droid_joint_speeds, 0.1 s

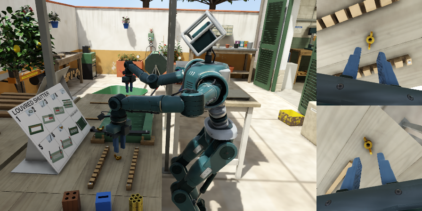R joints 72 5 55 55 -52 -107 171, 551 -477 60, 0 1 -100, -63 -77 0, 30. L joints 107 70 -113 93 -85 83 -10, 454 423 63, 0 0 -100, -52 -85 0, 30. Torso joints 354. Base. Camera 273 1274 569, 2 -94 -34, -100 -3 3

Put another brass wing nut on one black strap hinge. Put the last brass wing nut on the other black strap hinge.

[-0.06, 0.02, -0.02, -0.07, 0.06, 0.14, -0.19, 0.73, -0.10, -0.10, -0.01, -0.12, 0.01, -0.10, 0.08, 0.73, 0.000, 0.000, 0.000, 0.00]
